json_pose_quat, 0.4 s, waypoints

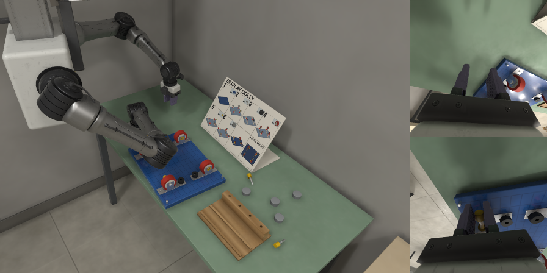R 303 47 66, -1 3 -100, 98 19 0, 21. L 509 210 149, 0 0 -100, 46 -89 0, 36. Base. Camera 114 -1117 1052, 32 70 -63, 93 -37 6
{"right": {"position": [0.303, 0.047, 0.066], "rotation": [0.012, -0.635, -0.772, -0.008], "gripper": 0.021}, "left": {"position": [0.509, 0.210, 0.149], "rotation": [0.000, 0.972, 0.237, 0.000], "gripper": 0.036}, "base": [0.000, 0.000, 0.000]}

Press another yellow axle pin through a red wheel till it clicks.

{"right": {"position": [0.303, 0.046, 0.073], "rotation": [0.010, -0.636, -0.772, -0.007], "gripper": 0.070}}
